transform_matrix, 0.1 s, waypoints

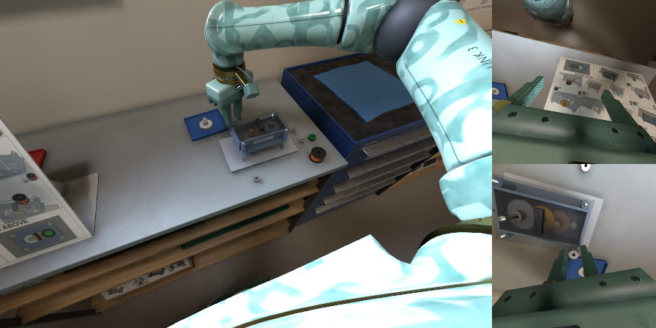R 553 -135 927, 0 0 -100, -45 89 0, 25. L 402 337 1105, 0 -1 -100, 1 100 -1, 110. Base. Head -21 55. Camera 169 -26 1277, 53 -20 -82, -36 -93 0
right matrix: -0.895 -0.447 -0.003 0.553 -0.447 0.895 0.000 -0.135 0.002 0.002 -1.000 0.927; gripper: 0.025
left matrix: -1.000 0.009 0.000 0.402 0.009 1.000 -0.008 0.337 0.000 -0.008 -1.000 1.105; gripper: 0.110
base: 0.000 0.000 0.000
head: -0.367 0.963

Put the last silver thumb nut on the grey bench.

right matrix: -0.999 -0.038 0.002 0.552 -0.038 0.999 0.006 -0.135 -0.002 0.006 -1.000 0.928
left matrix: -1.000 -0.001 -0.001 0.402 -0.001 1.000 0.001 0.338 0.001 0.001 -1.000 1.106
base: 0.000 0.000 -0.001
